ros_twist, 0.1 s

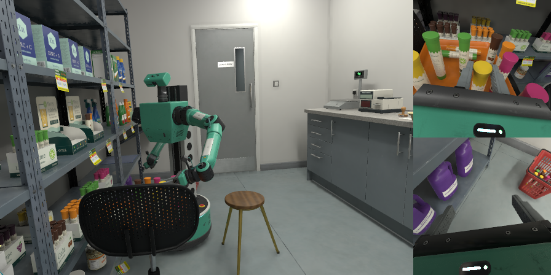R -68 -345 533, -43 -70 -56, -90 32 29, 110. L 673 546 759, 45 -85 -26, -88 -47 -1, 33. Base. Camera 1530 1391 1170, -81 -56 -17, -56 83 -5

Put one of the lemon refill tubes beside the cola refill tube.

right_twist: {linear: {x: 0.000, y: 0.000, z: 0.000}, angular: {x: 0.00, y: 0.00, z: 0.00}}
right_gripper: {position: 0.110}
left_twist: {linear: {x: -0.005, y: 0.003, z: 0.021}, angular: {x: 0.00, y: 0.00, z: 0.00}}
left_gripper: {position: 0.028}
cmd_vel: {linear: {x: 0.000, y: 0.000}, angular: {z: 0.00}}
